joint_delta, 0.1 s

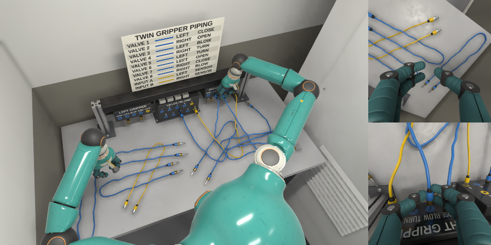R joints 113 109 -92 97 110 -78 -54, 459 -490 131, 12 10 -99, 42 90 14, 7, tips 0 -13 145, 12 10 147, -12 12 147. L joints 117 66 -68 99 105 -101 -29, 502 175 201, 1 0 -100, -1 100 0, 15, tips 0 17 146, 12 -16 146, -12 -15 147. Torso joints 405. Base. Camera 18 294 1128, 39 -43 -82, -72 -69 2

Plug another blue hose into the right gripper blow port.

R498491500486501501495493t500522489i500483492m500482492 L500498499498499500499500t500500500i500499500m500500500 B500500500
